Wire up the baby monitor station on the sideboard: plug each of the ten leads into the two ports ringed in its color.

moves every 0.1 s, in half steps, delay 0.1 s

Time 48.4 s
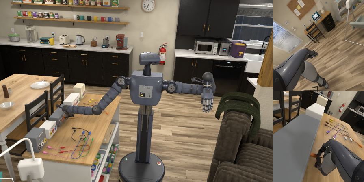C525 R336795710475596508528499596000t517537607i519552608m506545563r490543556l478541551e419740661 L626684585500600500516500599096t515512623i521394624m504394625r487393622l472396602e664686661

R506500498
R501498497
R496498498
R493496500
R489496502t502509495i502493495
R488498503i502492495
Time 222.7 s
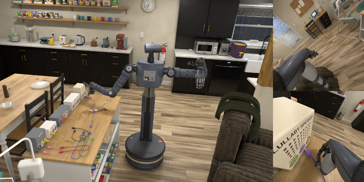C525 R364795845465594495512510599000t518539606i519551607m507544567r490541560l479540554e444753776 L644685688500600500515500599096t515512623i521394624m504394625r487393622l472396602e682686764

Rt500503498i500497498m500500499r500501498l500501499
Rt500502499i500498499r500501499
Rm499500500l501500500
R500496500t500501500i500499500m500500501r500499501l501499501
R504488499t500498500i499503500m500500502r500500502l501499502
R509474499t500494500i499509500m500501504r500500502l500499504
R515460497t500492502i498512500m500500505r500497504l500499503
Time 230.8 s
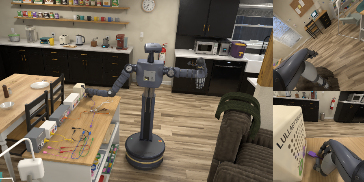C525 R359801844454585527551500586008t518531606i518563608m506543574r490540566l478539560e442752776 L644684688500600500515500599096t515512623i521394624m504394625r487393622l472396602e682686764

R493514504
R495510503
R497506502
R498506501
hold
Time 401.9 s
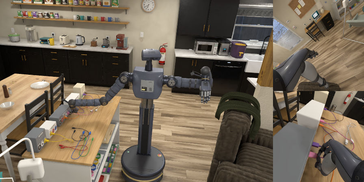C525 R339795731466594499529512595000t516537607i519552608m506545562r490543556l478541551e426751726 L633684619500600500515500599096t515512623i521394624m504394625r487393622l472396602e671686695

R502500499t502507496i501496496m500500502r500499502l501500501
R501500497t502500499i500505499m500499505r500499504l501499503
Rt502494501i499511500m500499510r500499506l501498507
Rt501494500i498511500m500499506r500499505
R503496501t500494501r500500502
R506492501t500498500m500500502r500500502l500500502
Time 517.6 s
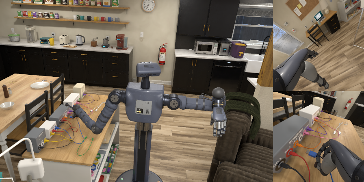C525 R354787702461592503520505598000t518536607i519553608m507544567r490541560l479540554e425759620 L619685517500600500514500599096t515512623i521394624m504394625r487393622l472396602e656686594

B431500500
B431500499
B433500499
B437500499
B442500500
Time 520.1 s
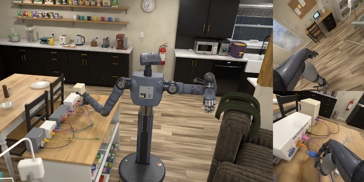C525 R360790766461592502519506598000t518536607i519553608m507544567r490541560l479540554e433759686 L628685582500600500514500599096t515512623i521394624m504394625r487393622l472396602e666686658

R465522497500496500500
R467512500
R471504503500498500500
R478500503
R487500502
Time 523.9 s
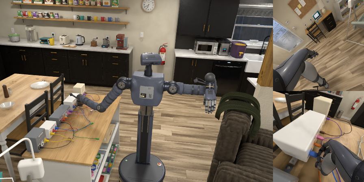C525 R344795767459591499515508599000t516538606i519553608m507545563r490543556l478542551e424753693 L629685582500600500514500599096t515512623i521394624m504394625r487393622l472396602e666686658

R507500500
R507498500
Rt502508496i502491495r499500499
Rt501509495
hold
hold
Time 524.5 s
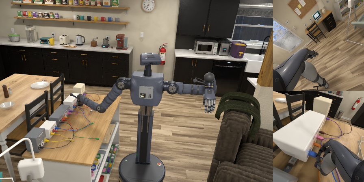C525 R344795767459591499515507599000t517537606i519553608m507545563r489543556l478542551e425754693 L628684582500600500514500599096t515512623i521394624m504394625r487393622l472396602e666686658

R503500501t501506496i501495496m500500502r500499502l500499501
R500500500t501499500i500504499m500499504r500499503l501499503
Rt500494502i499510500m500497508r501498508l501498507
Rt500493500i499510500m500499508r500499505l501498506
R503496501t500494500
R507490500t500498499m500501504r500500502l500499502
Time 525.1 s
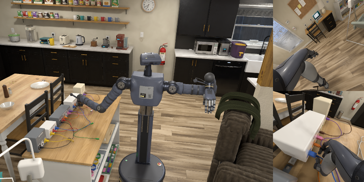C525 R344795767459591499515507599006t518532607i518562607m507543571r490541563l479539557e424753693 L628685582500600500514500599096t515512623i521394624m504394625r487393622l472396602e666686658

R513478498r500499503l500500502
R521470496r500500502
R534462494500496500500r500500502
R550462496500492500500
R562468500502482499500
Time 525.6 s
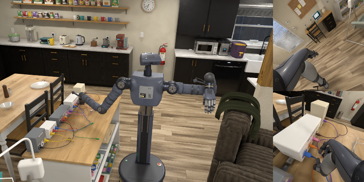C525 R350787766459591499513507599008t518531606i518563607m507544574r490540566l478539560e427755690 L628684582500600500514500599096t515512623i521394624m504394625r487393622l472396602e666686658

R573478505503470498500
R579488510503456498500
R581498514503446498500
R580502516505442497500e599534555
R580506516505440497500
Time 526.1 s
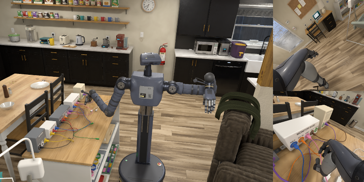C525 R370784768464592488478504597008t518531606i518563607m507544574r490540566l478539560e443764692 L628684582500600500514500599096t515512623i521394624m504394625r487393622l472396602e666686658

R576508514504440499500
R570510511503442501500
R556516509503452501500
R543524503503464501500
R525530498501478502500
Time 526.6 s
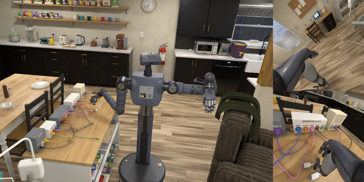C525 R389787771474594476434501575008t518531606i518563607m507544574r490540566l478539560e467767708 L629685582500600500514500599096t515512623i521394624m504394625r487393622l472396602e666686658

R511532495500488500500
R504526495
R501518497500498500500
R499508498
R499502498
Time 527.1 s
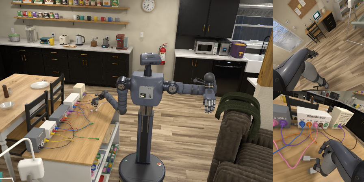C525 R392793770476594475428500569008t518531606i518563607m507544574r490540566l478539560e473767709 L628684582500600500514500599096t515512623i521394624m504394625r487393622l472396602e666686658

hold
hold
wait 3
R498506497
R497516495500498500500
R493526493500494500500
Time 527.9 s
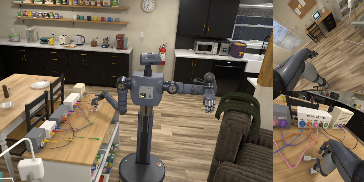C525 R391794769476594475428500569008t518531606i518563607m507544574r490540566l478539560e473767708 L628684582500600500514500599096t515512623i521394624m504394625r487393622l472396602e666686658

R491532489500492500500e496502493
R491530489
R492526491500498500500
R494520494500498500500
R498516497
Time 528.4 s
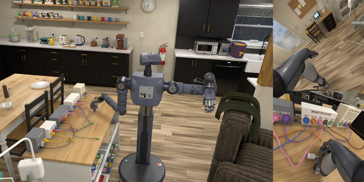C525 R389801767477594473425500566008t518531606i518563607m507544574r490540566l478539560e472768707 L628684582500600500514500599096t515512623i521394624m504394625r487393622l472396602e666686658

R498514497
R498516497
Rt499499501
Rt499503501i500496500
Rt499504501
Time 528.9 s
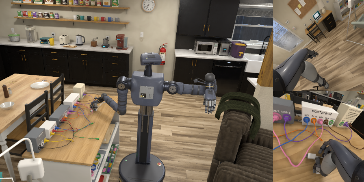C525 R389802767477593473425500566008t519531606i518563607m507544574r490540566l478539560e472768707 L629685582500600500514500599096t515512623i521394624m504394625r487393622l472396602e666686658

Ri500495500
R499516496t499504500i501495500
Rt499504500
Ri501495500
Rt498499499i500495500
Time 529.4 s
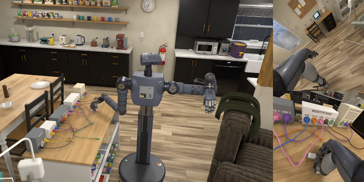C525 R389802766477593473425501566001t519534607i519556608m507544574r490540566l478539560e472768707 L629685582500600500514500599096t515512623i521394624m504394625r487393622l472396602e666686658

Rt498498500
Rt498501499i500499499m500500499r500500499
Rt499505499i500498498m500500497r500500497l501500497
hold
Rt499504499i500498499m500500497r500500497
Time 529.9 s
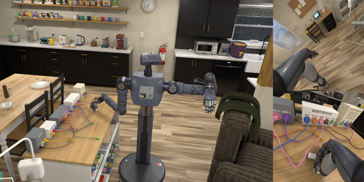C525 R389802766477593473425501566000t519536605i519552606m507544572r490540564l479539558e472768707 L629685582500600500514500599096t515512623i521394624m504394625r487393622l472396602e666686658

Ri500498500m500500497r500500497l501500498
R502508499t498502500m500500497l500500498
R502506499m500500497r500500497l500500498
R503500501t498502500i500498499m500500497r500500497l500500498
R504496502m500500497l500501498
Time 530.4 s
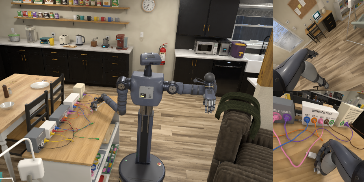C525 R388802766477594473425500566000t519539605i519551607m507544568r490540560l479539555e472768707 L629685582500600500514500599096t515512623i521394624m504394625r487393622l472396602e666686658

R507488510i500497499m500500497r500501498
R509482518t500502499l500501499
R512478526t500503499r500501499l500501499
R513476527r500501499
R513470523i501497499r499501499
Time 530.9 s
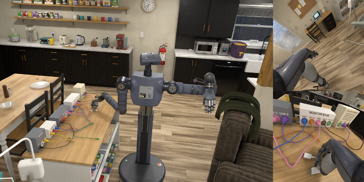C525 R391798770477594473425500566000t518539605i519550607m507544565r490541558l478541553e473767709 L628684582500600500514500599096t515512623i521394624m504394625r487393622l472396602e666686658

R507474514
Rt500502499r500501500
Rt500502500i500498499m500500501r500500501l501500501
Rm500500502r500500502l501499501
R499502498500498500500i500499499
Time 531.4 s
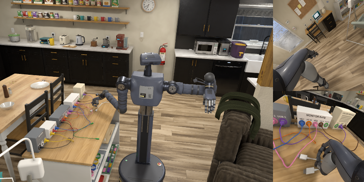C525 R392794773477594473425500566000t518539606i520550608m507544565r490542558l478541553e474766713 L628684582500600500514500599096t515512623i521394624m504394625r487393622l472396602e666686658

R496504493500494500500t499499500i499503500m499500504r500499503l501499502
R491510487500488500500t500496500i499508500m499500506r500499505l501498503
R484518479500482500500t499494500i498510500m500498505l500499505
R483522478500480500500t500495500m500499504r500501503
R485524481500486500500m500500502r500500502l500500503
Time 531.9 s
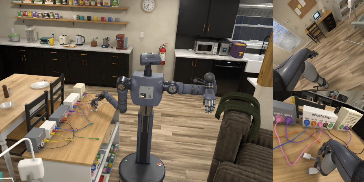C525 R390797769480594471418500558001t518535606i518559608m506543572r490541563l479539557e474766714 L629684582500600500514500599096t515512623i521394624m504394625r487393622l472396602e666686658

R491524487500494500500i500501500m500501502r500500502
R493522490
R496516493r500499501
R497512495
R499512496
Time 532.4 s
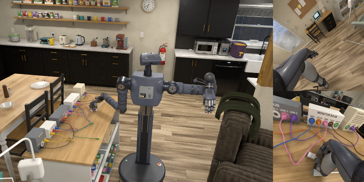C525 R388802767481594470416500554004t518533606i518561608m506543574r490540566l479539560e473766713 L629685582500600500514500599096t515512623i521394624m504394625r487393622l472396602e666686658

R504514495
R507512496
R503504498
hold
hold
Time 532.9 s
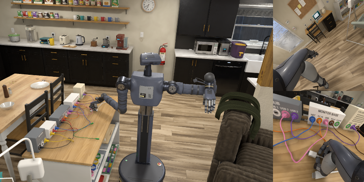C525 R388804766481594470416500554004t518533606i518561608m506543574r490540566l479539560e474766712 L628684582500600500514500599096t515512623i521394624m504394625r487393622l472396602e666686658

Rt499504500i500495500
Rt500504500
hold
Rt500502500i501495500
Ri501495500
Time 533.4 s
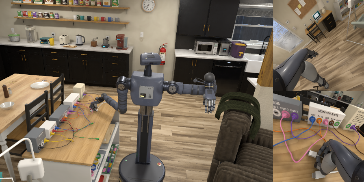C525 R388804766481594470416500554000t518537606i518557608m506543574r490540566l479539560e474766712 L628684582500600500514500599096t515512623i521394624m504394625r487393622l472396602e666686658

Rt500502500
Rt500500499i500498499
Rt500503498i500496497m500500497r500500497l500501498
Rt500504498l501500497
R500498500t500503499m500500497r500500497l501500497
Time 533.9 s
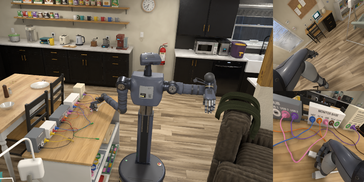C525 R388804766481594470416500554000t518537606i519554608m507544573r490540565l479539558e474766712 L628684582500600500514500599096t515512623i521394624m504394625r487393622l472396602e666686658

R500494500t500502499i500497499m500500497r500500497l501500498
R500490500m500500497l500501498
R500486500m500500497r500501498
R500482500
R500480500
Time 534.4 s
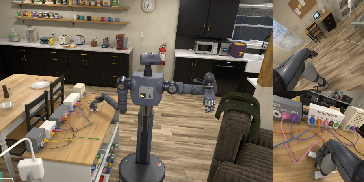C525 R388801766481594470416500554000t517537606i519553608m507544568r490540561l479540555e474766713 L628684582500600500514500599096t515512623i521394624m504394625r487393622l472396602e666686658

R498480501
R498484501
hold
R500496500
R500498500
